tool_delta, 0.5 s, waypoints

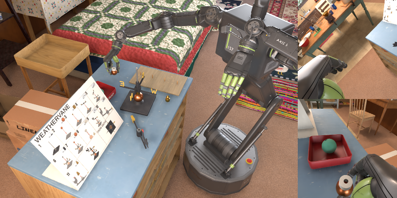R -223 1000 1291, 21 87 -44, -89 -1 -45, 18, tips 15 21 124, 15 65 125, 6 44 68, -10 40 60, -21 40 54. L 298 669 778, 0 100 0, 59 0 81, 96, tips 15 12 123, 21 -106 124, 4 -106 125, -13 -107 122, -28 -104 102. Base. Camera 1059, -1 69 72, 100 1 0

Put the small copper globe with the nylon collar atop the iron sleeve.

R604489465500500500485t502518496i503483495m500501496r500501497l500501498 L500500500500499501500 B500500500
